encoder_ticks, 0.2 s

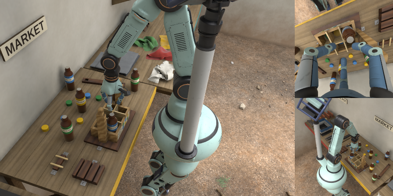R joints -10 9 138 1 28 -31, 305 61 221, 0 2 -100, 76 66 1, 46, tips 0 -31 147, 27 16 147, -27 15 147. Torso joints 315. Base. Camera -21 805 1041, 15 -71 -69, -96 -28 8
1931,2149,3622,2056,2370,1692,46,0,-31,147,27,16,147,-27,15,147,315,0,0,2048

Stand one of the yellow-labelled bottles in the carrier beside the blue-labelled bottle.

1981,2173,3555,2053,2415,1645,47,0,-31,147,27,16,147,-27,15,147,315,0,0,2048
